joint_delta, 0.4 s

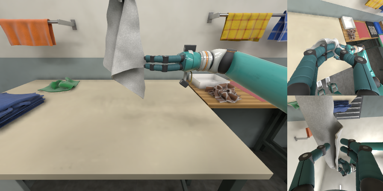R joints 52 18 -7 58 111 -79 -170, 568 -18 1014, 1 100 1, -100 1 0, 25, tips 0 -21 146, 12 21 146, -12 21 146. L joints 98 61 -61 102 -97 62 -31, 562 63 1191, 57 -45 -68, -29 -89 35, 0, tips 0 8 143, 12 -8 145, -12 -9 145. Torso joints 486. Base. Head 0 26. Camera 200 0 1074, 90 0 -44, 0 -100 0

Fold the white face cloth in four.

R500486494512489517509499t500499500i500500500m500500500 Lt500479487i500518491m500517491 B500500500
